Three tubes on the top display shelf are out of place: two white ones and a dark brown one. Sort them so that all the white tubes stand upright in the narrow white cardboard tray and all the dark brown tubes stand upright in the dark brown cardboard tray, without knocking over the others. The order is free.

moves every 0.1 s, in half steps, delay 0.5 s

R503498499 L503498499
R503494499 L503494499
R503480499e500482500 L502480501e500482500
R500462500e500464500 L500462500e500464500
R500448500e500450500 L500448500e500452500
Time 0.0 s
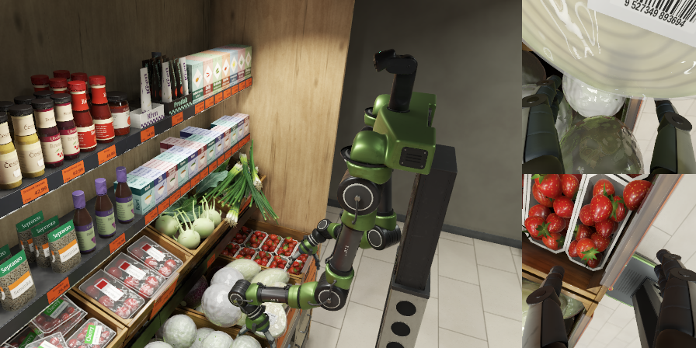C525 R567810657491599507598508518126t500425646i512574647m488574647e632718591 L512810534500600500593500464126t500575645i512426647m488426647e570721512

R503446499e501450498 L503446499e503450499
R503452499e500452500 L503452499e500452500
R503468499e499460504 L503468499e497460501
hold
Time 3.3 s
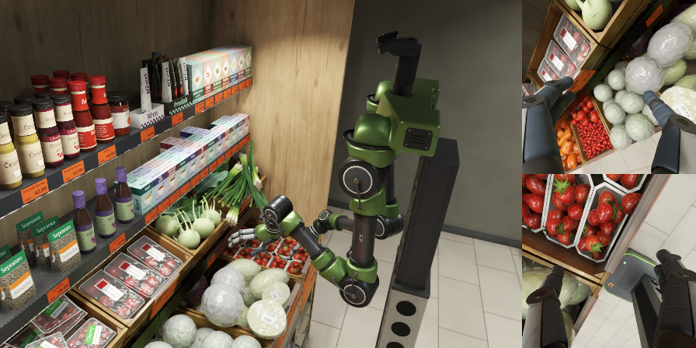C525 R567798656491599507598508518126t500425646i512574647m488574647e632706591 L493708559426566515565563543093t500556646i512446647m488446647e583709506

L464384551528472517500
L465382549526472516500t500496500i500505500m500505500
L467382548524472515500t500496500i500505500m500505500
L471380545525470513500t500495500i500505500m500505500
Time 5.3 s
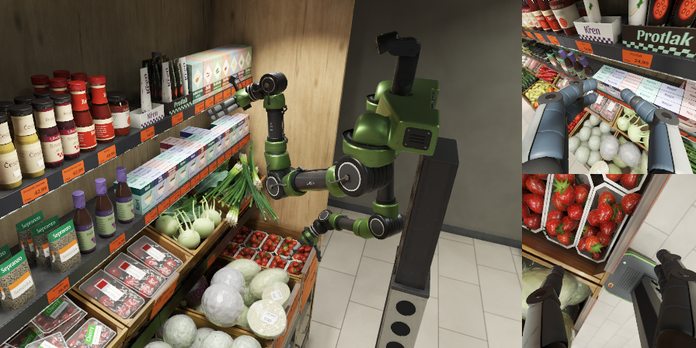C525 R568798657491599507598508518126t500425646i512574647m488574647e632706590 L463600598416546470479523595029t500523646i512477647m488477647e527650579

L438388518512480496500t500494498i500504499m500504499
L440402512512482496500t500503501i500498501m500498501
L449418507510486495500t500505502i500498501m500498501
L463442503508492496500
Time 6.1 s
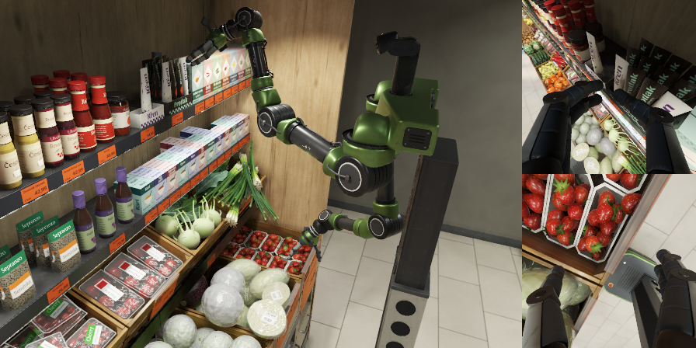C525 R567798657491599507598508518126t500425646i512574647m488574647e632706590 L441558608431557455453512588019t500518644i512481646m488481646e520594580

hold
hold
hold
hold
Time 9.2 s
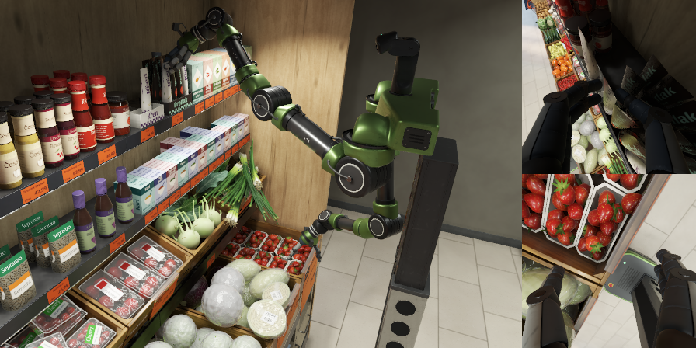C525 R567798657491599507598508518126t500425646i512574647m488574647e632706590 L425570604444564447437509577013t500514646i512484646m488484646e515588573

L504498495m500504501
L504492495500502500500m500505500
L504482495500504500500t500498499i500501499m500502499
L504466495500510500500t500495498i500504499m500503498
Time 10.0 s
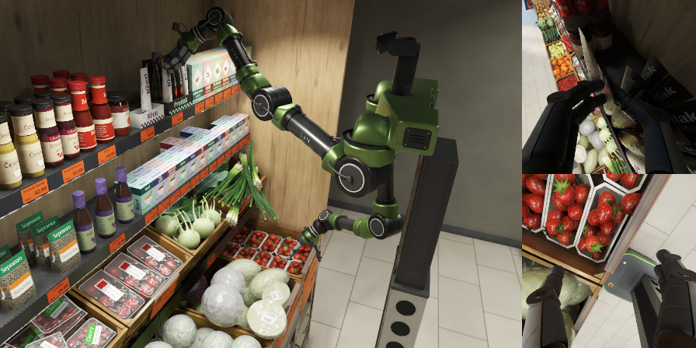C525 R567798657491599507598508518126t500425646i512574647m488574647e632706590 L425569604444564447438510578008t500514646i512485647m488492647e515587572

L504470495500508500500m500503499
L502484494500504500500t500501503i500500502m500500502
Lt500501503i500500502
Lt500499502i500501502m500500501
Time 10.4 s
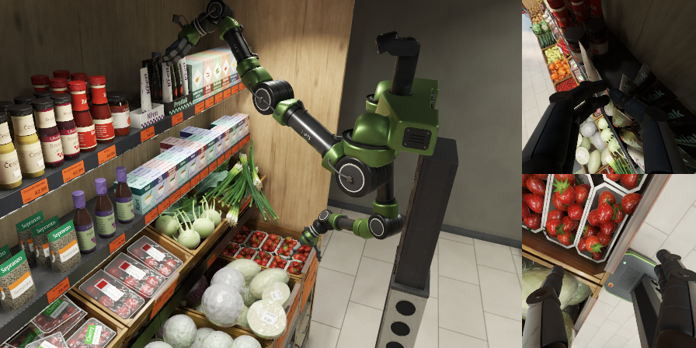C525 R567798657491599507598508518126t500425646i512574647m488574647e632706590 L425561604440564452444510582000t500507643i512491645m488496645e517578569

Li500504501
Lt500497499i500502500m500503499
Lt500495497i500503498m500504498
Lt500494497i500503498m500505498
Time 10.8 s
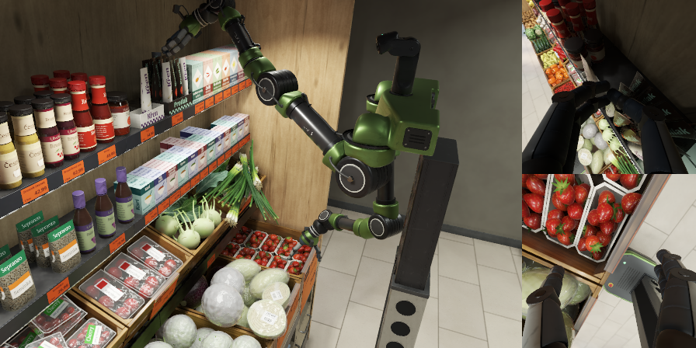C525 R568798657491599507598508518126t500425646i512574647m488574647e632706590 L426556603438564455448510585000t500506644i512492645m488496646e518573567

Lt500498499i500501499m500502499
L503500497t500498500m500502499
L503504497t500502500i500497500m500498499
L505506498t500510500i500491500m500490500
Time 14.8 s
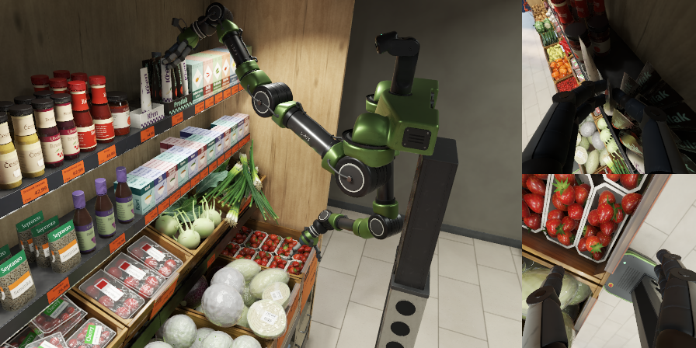C525 R567798657491599507598508518126t500425646i512574647m488574647e632706590 L425564604442564450441510580002t500511646i512491647m488491647e516581570

hold
L504498495
hold
hold
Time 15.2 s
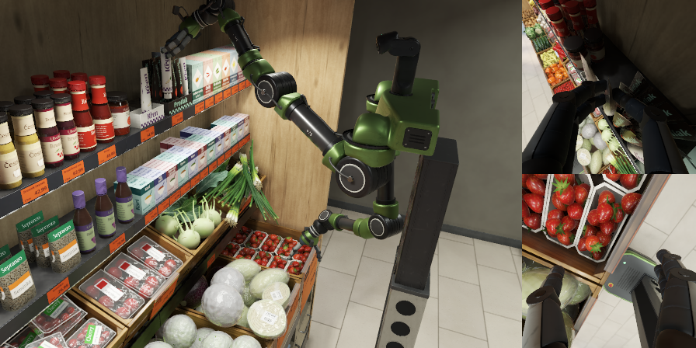C525 R568798657491599507598508518126t500425646i512574647m488574647e632706590 L425556603438564455448509585002t500511646i512491647m488491647e517574568

hold
L505498487
L506500477498500499500
L509500459
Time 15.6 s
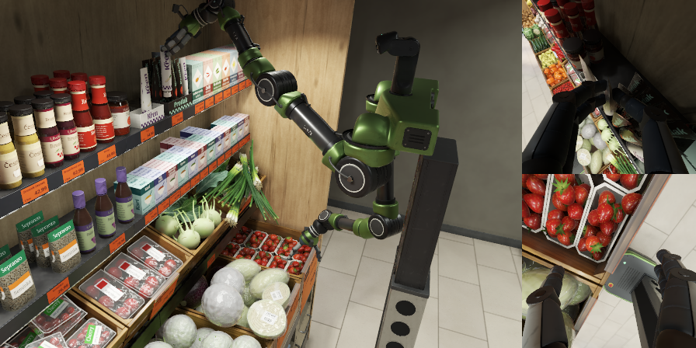C525 R567798657491599507598508518126t500425646i512574647m488574647e632706590 L425556604437564455448509585002t500511646i512491647m488491647e517574568

L510500440497496501500
L512500417499492502500
L511498402500486500500
L510498393500482500500
L504496391500480500500
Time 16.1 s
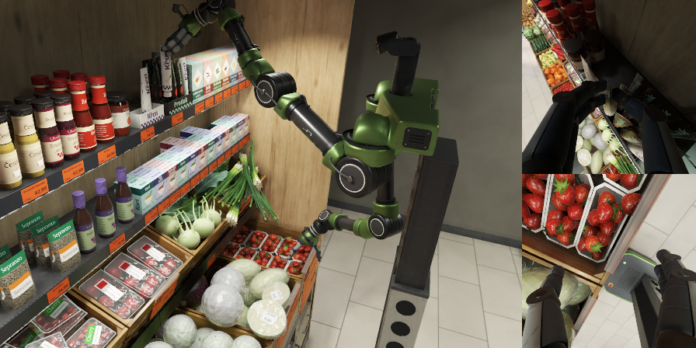C525 R568798657491599507598508518126t500425646i512574647m488574647e632706590 L426556601438564455448509585002t500511646i512491647m488491647e515579568

L492498395500480500500
L476498404500480500500
L459498425500482500500
L446498450500486500500
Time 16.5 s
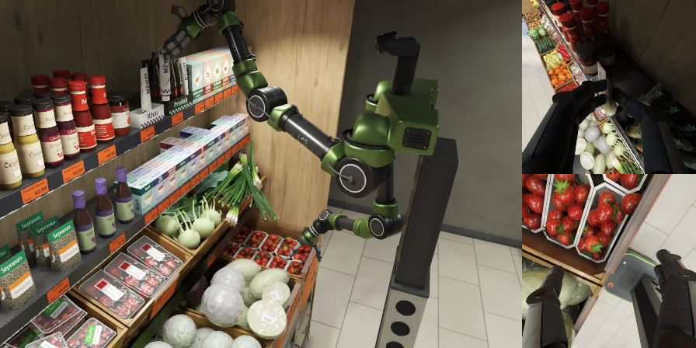C525 R567798657491599507598508518126t500425646i512574647m488574647e632706590 L427556587440563452444509582002t500511646i512491647m488491647e508590567

L439498482500490500500
L440498501500494500500
L455496511
L472496511
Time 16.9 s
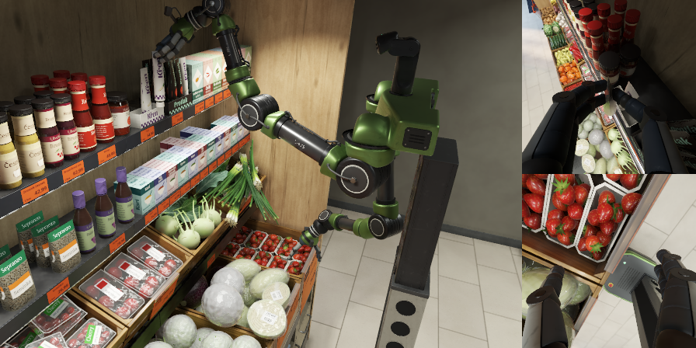C525 R568798657491599507598508518126t500425646i512574647m488574647e632706590 L424556569446563445434509575002t500511646i512491647m488491647e503592560

L489498507
hold
L503500499500500500500
hold
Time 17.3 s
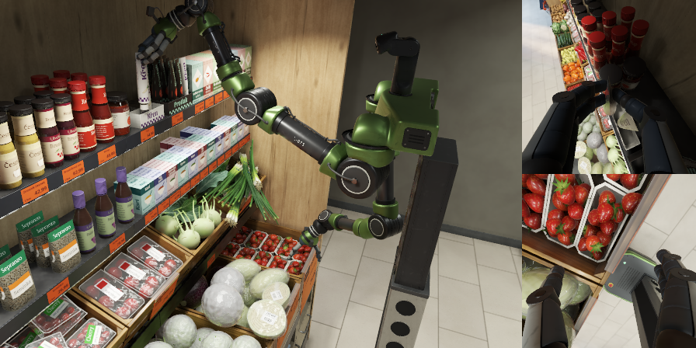C525 R567798657491599507598508518126t500425646i512574647m488574647e632706590 L412556566450564441429510570002t500511646i512491647m488491647e504580555

hold
hold
hold
hold
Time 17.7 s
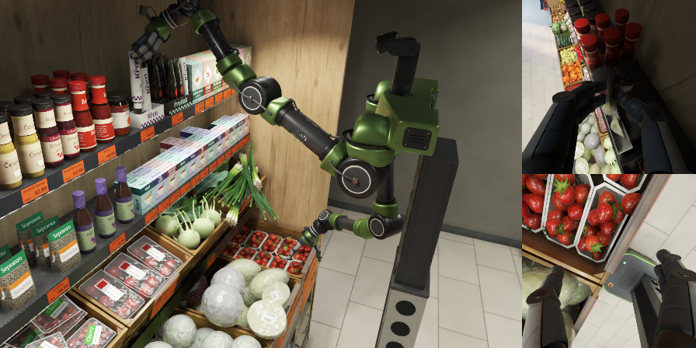C525 R568798657491599507598508518126t500425646i512574647m488574647e632706590 L410556567450564441430509570002t500511646i512491647m488491647e505576554

L507498498t500492497i500507497m500508496
L507498498
hold
hold
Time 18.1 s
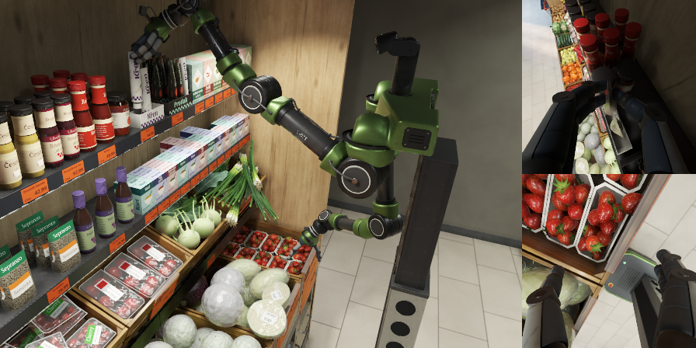C525 R567798657491599507598508518126t500425646i512574647m488574647e632706590 L410556567450564441429510570002t500511646i512491647m488491647e506576554

L505506498
L505516498499502502500
L504530500
L504542500499502502500
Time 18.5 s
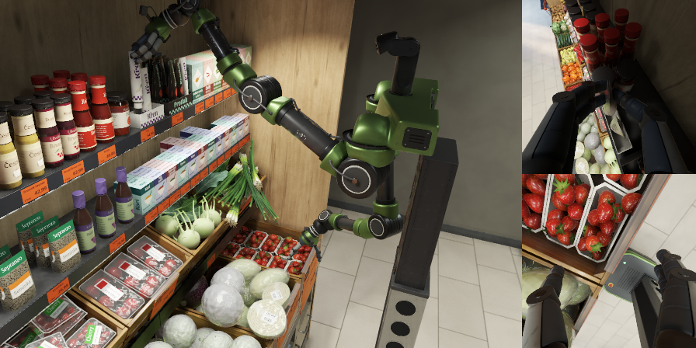C525 R567798657491599507598508518126t500425646i512574647m488574647e632706590 L410556567450564441430510570002t500511646i512491647m488492646e506576554

L504546500
L504546500
L505536498
L506528496
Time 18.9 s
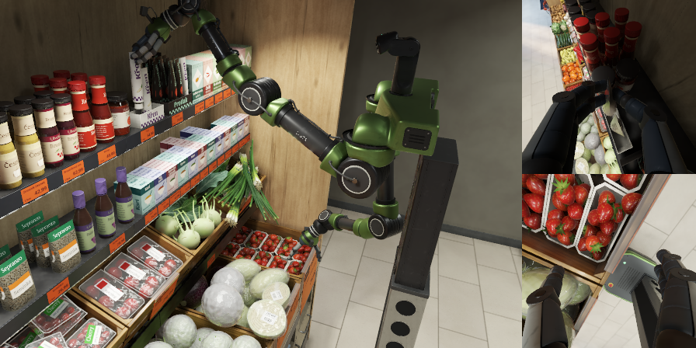C525 R568798657491599507598508518126t500425646i512574647m488574647e632706590 L410558567449563442430509571002t500511646i512491647m488492646e503582555

L506520496
L505514498
L503510497
hold
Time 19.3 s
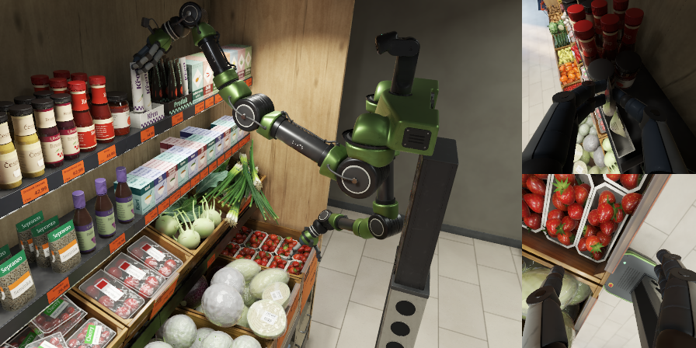C525 R567798657491599507598508518126t500425646i512574647m488574647e632706590 L410567568448563442430509571002t500511646i512491647m488492646e500594557

hold
hold
R500488500 L503500499t500496499i500504499m500504499
R497474501t500501500 Lt500500501i500501500m500500501
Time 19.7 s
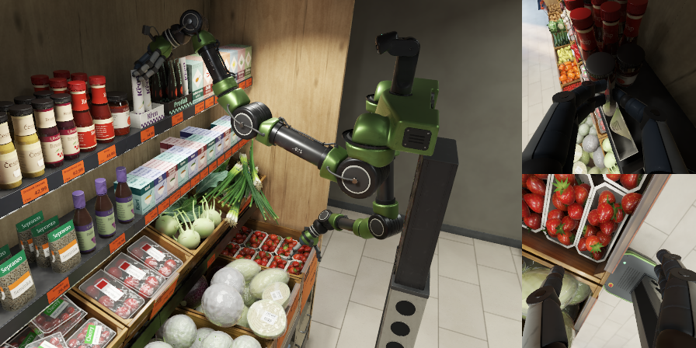C525 R567798657491599507598508518126t500425646i512574647m488574647e632706590 L410570568448563442430509571002t500511646i512491647m488492646e500599558

R494450504t500504501i500497501m500497501 Lt500502500i500498500m500498500
R491428507t500503500i500497500m500497500 Lt500503499i500497499m500497499
R488402510t500504501i500496501m500496501 Lt500504499i500496499m500496499
R484382513t500511503i500492502m500492502 L503498497t500506500i500494500m500494500
R483370513t500501500i500501500m500501500 L503488497t500504500
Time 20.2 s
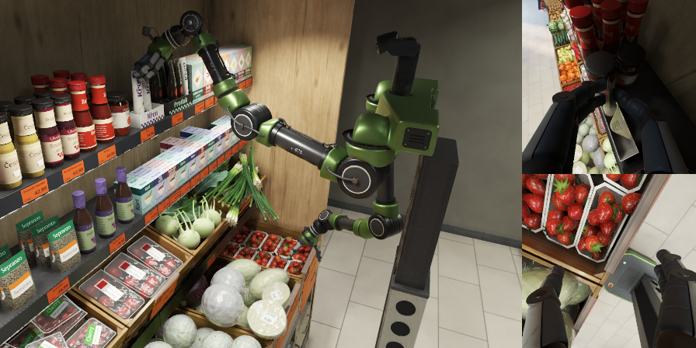C525 R567797657491599507598508518126t500425646i512574647m488574647e632706590 L410570568449563442430509571003t500511646i512490647m488491647e500598558

R480368514t500506501i500495501m500495501 L503476497500502500500
R476368513503496503500t500497497i500501498m500501498 L503456497m500498500
R469370510504492506500t500500498i500495498m500495498 L508442495t500504500i500496500m500496500
R458374504509486510500t500500498i500499498m500499498 L523440489502500501500m500496500
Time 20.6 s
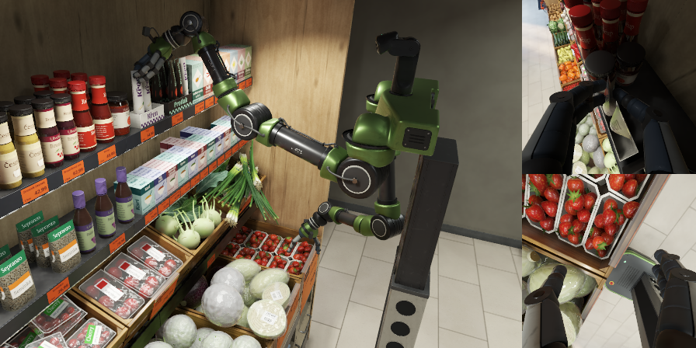C525 R565783658491599507598508518123t500430646i512570647m488570647e634705588 L410570568449563442430509571010t500515645i512487646m488488646e500599558

R447378500512480513500t500504499i500497499m500497499 L545450482503500503500m500496500
R439382497513478516500t500505500i500495500m500495500 L572464471504500506500t500507500i500492500m500492500
R438382494513476516500t500505500 L595478463505500508500t500504500i500496500m500496500
R439382492513476517500t500506500i500495500m500495500 L610492455505500510500t500511500i500489500m500489500
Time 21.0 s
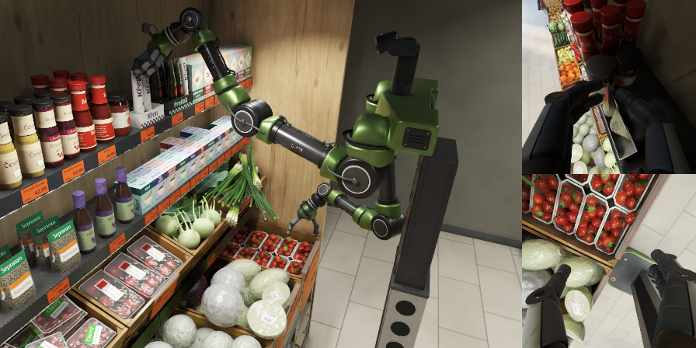C525 R560756661489599508597509521115t500433646i512566647m488566647e634705590 L410564567448563442431510572019t500519646i512482647m488483647e501591557

R440382490515476518500t500505500i500495500m500495500 L614504451504502512500t500503500i500497500m500497500
R440382490515476518500t500505500i500495500m500495500 L600526449503504516500t500507500i500493500m500492500
R441382491515478516500t500505500i500495500m500495500 L581546447501506520500
R439382492515478516500t500505500i500495500m500495500 L562574442500510523500m500496500
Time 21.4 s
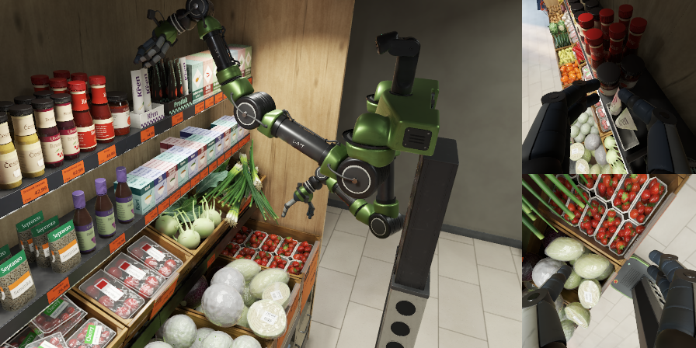C525 R551736661480597514594514532106t500438645i512561646m488561646e632707596 L419557564447563443431506572030t500524646i512477647m488477647e501594558

R437382492515478516500t500505500i500495500m500495500 L550592435498514527500
R437382492515476516500t500506500i500494500m500494500 L536606430497520526500
R439382492515478516500t500505500i500495500m500495500 L526612429496524522500
R439382492515478516500t500505500i500495500m500495500 L516614427494528515500
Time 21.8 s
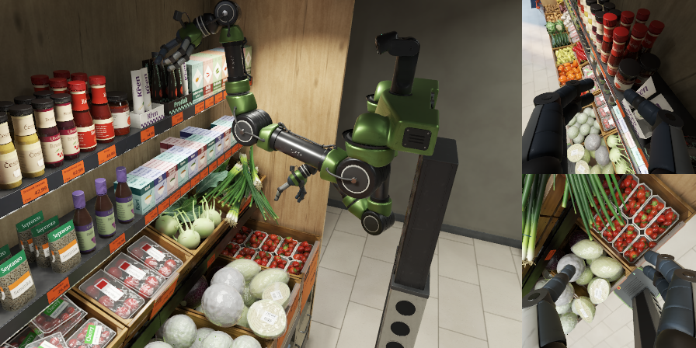C525 R538712660466592519585521549093t500445645i512555646m488555646e624709606 L439560555438558447433497574046t500532646i512469647m488469647e500612561

R440382490515478516500t500505500i500495500m500495500 L510616427495532509500
R441380491517478517500t500505500i500495500m500495500 L507614428495534502500
R441380491517478517500t500505500i500495500m500495500 L507614428494534498500
R441380491517478517500t500505500i500495500m500495500 L509612429494534493500
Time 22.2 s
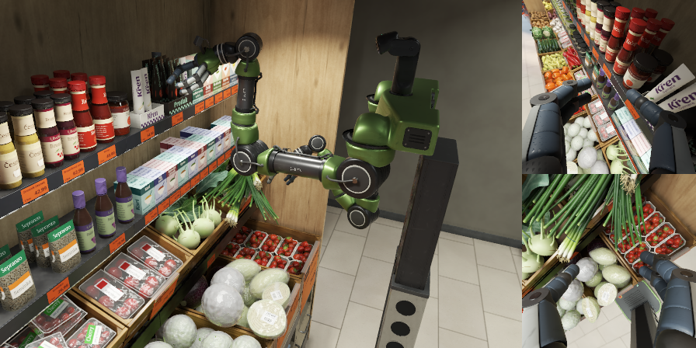C525 R527693660456587522576523561082t500450645i512549646m488549646e610709619 L445575546425547453442488581049t500534646i512468647m488467647e500640554

R442382489517478517500t500505500i500495500m500495500 L511612429494534493500
R444382490516478519500t500505500i500495500m500495500 L513610430494536493500
R444380490516478519500t500505500i500495500m500495500 L513610430494538493500
R446380491517478517500t500505500i500495500m500495500 L513608430495538492500
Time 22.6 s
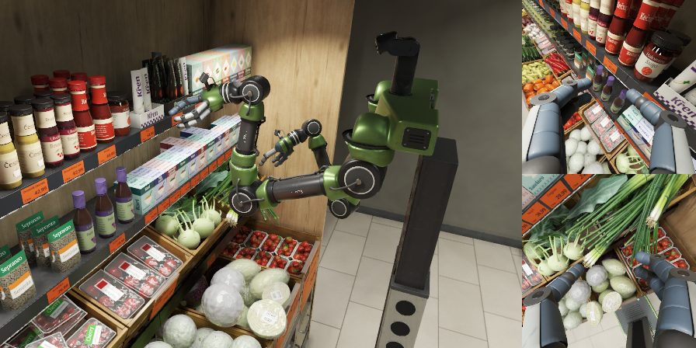C525 R514669658443578524563523574069t500457645i512543646m488543646e592704632 L446598532414540470463489592049t500534646i512467647m488467647e501663532

R447378489517478517500t500505500i500492500m500492500 L511610429495538492500
R447380489517478517500t500505500i500495500m500495500 L509608431495538492500
R446380491516478519500t500505500i500492500m500492500 L508604433496538492500
R446380491516480519500t500505500i500495500m500495500 L509592441496534492500
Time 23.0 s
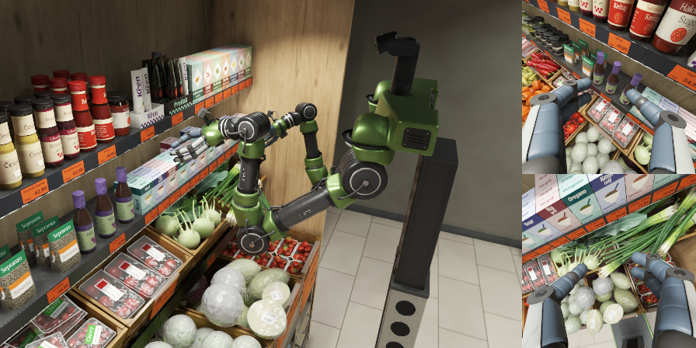C525 R504650657433570523551521583059t500462645i512538646m488538646e574693642 L447616521411543486481494598049t500534646i512467647m488467647e511681509

R446380491515480516500t500505500i500495500m500495500 L510578450496528494500
R446380491515480516500t500505500i500495500m500495500 L508556467497520497500
R446380495517480517500t500505500i500495500m500495500 L506534479497512497500
R444380494517480517500t500505500i500495500m500495500 L505516491
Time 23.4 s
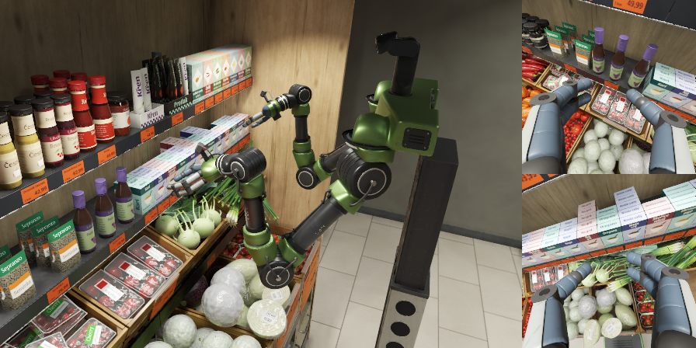C525 R493628655423561521537516592047t500468645i512531646m488531646e559678650 L449637509412547505505498600049t500534646i512467647m488467647e527693494

R444380494517478517500t500505500i500495500m500495500 L503504497498502499500
R445380493516478519500t500506498i500496499m500496499 L504500500
R445382493516480519500t500512496i500491497m500491497
R443382492515480518500t500502500i500499500m500499500
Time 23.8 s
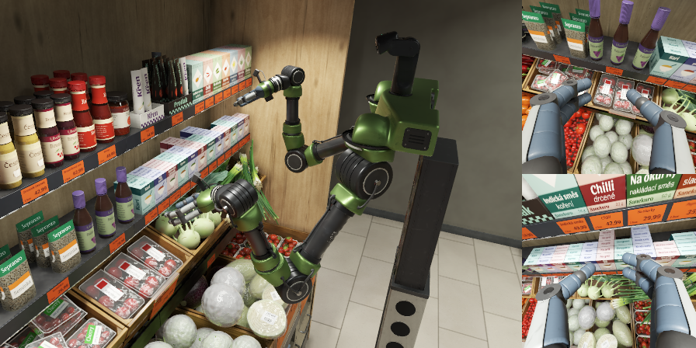C525 R482606653415551516523509597034t500474645i512525646m488525646e547661654 L450650500415549519521500598049t500534646i512467647m488467647e535697490

R437386492515482518500t500504499i500497499m500497499
R421398494512484515500t500494503i500503502m500503502
R405416497508488512500
R389438500
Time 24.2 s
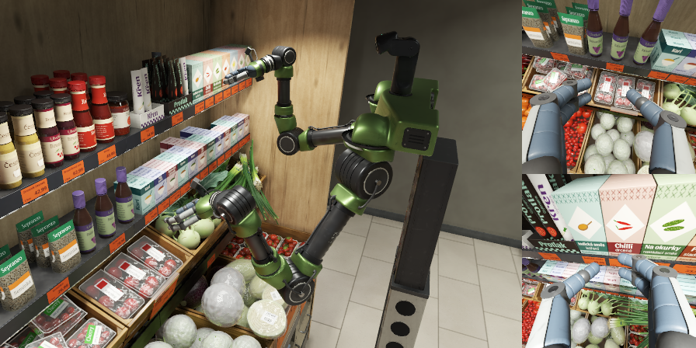C525 R469581651408539508508499600019t500482644i512518645m488518645e539643656 L450652499416550519523500597049t500534646i512467647m488467647e535697490

R382458503t500498500
R380476507i500501500m500501500
R383488512
R394496514
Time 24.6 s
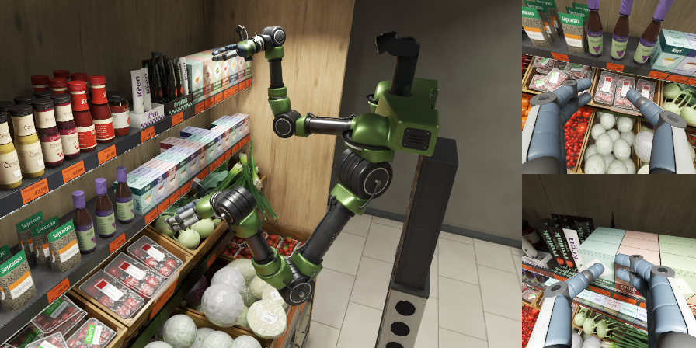C525 R457564650405531501498492600018t500482645i512518646m488518646e534624654 L450652499416550519523500597049t500534646i512467647m488467647e535697490

R412500514
R438502513
R460504511
hold
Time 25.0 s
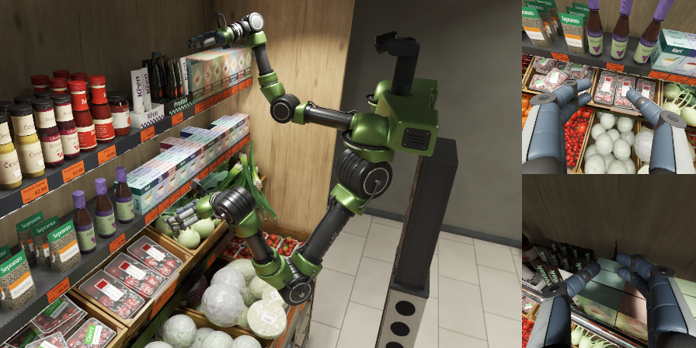C525 R432556651404530499496491600023t500479645i512519647m488519647e532608649 L450652499416550519523500597049t500534646i512467647m488467647e535697490

R497502503
hold
hold
hold
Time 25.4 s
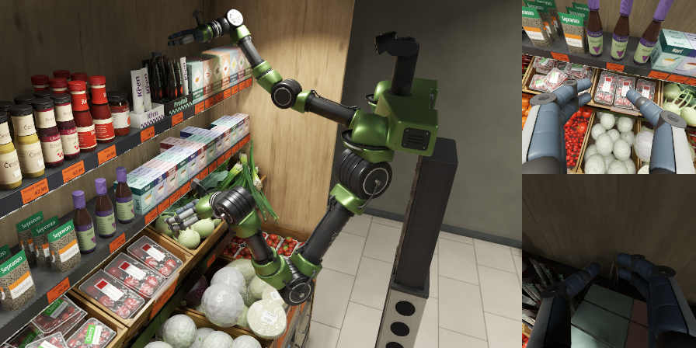C525 R419556652404529499496491600023t500479645i512520647m488520647e533594646 L450652499416550519523500597049t500534646i512467647m488467647e535697490

hold
hold
R508498501 L503498503
R512498502 L500498504
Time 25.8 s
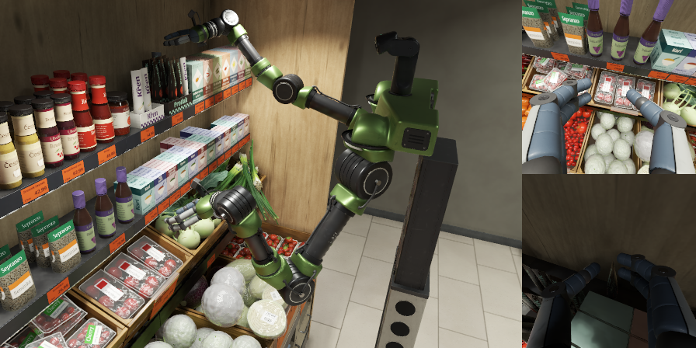C525 R417556653404529500497491600023t500479645i512520647m488520647e533593646 L450652499416550519523500597049t500534646i512467647m488467647e535697490

hold
hold
L504496501
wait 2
R501506503
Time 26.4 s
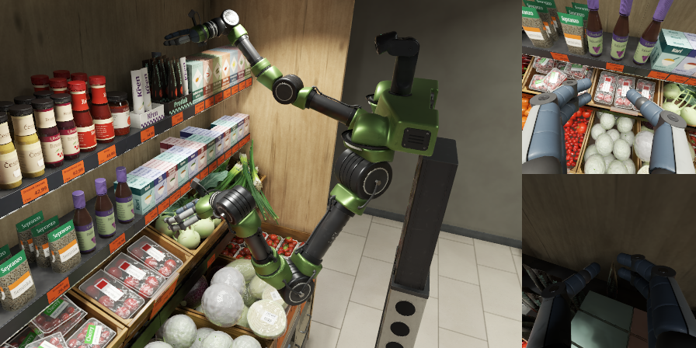C525 R418556653404529500497491600023t500479645i512520647m488520647e533594646 L449652500416550519523500597049t500534646i512467647m488467647e535697490

R494516504i500499500m500499500
R484532509501502498500t500501500
R474544512
R471548510
R471546509502502501500
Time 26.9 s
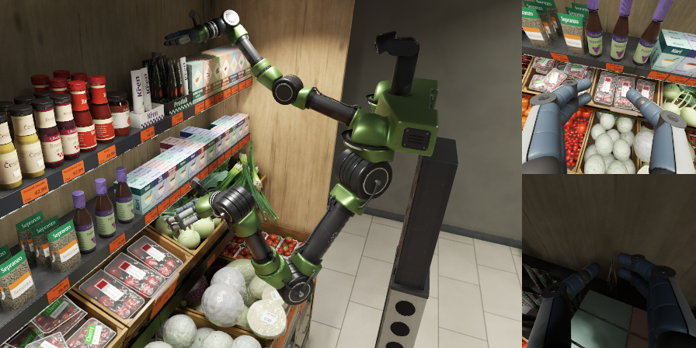C525 R417557653404529500497491600023t500479645i512520647m488520647e533594646 L450652500416550519523500597049t500534646i512467647m488467647e535696490

R477540504
R482534502t500504500i500496500m500496500
R490526498i500495500m500495500
R494520498t500504500i500495500m500495500
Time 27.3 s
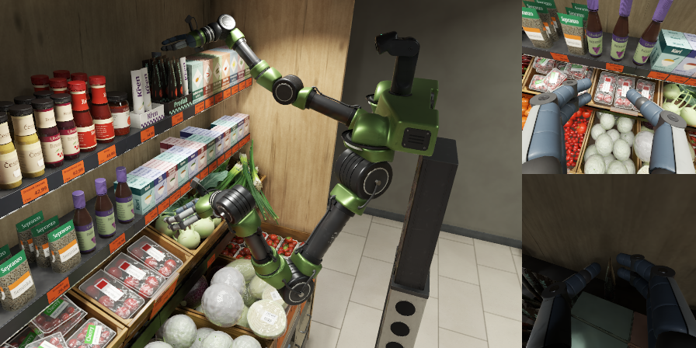C525 R412564655405530501498491600022t500480645i512519647m488519647e533593646 L449652500416550519523500597049t500534646i512467647m488467647e535696490

Rt500504500i500495500m500495500
Rt500504500i500495500m500495500
R508500501t500504500i500495500m500495500
Rt500504500i500495500m500495500
